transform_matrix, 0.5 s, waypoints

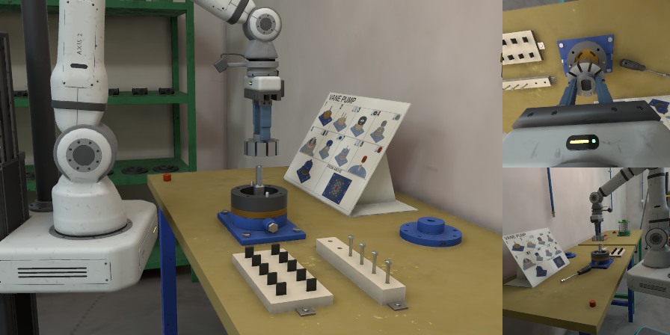R 414 57 210, 1 0 -100, -25 97 0, 35. Base. Camera 352 -1056 368, 3 98 -20, 100 -3 0
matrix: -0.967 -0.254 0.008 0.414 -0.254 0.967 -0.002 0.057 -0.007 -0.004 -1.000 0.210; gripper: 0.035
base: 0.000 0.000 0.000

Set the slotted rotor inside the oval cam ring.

matrix: -0.964 -0.268 0.000 0.410 -0.268 0.964 -0.001 0.058 0.000 -0.001 -1.000 0.150; gripper: 0.000
